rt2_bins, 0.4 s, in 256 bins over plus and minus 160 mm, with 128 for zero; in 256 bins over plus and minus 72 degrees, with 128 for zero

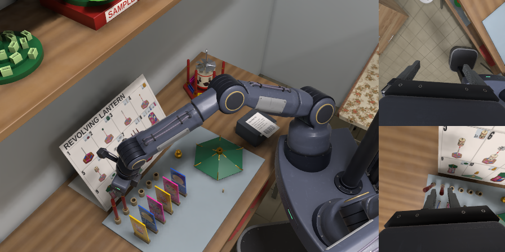R 702 -83 164, 25 -12 -96, -46 -89 0, 28. L 373 429 374, 0 0 -100, 0 -100 0, 110. Base. Camera 603 616 1257, -11 -64 -76, -99 15 1

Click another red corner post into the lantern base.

0 128 128 119 128 128 128 254 128 128 128 128 128 128 0 128 128 128
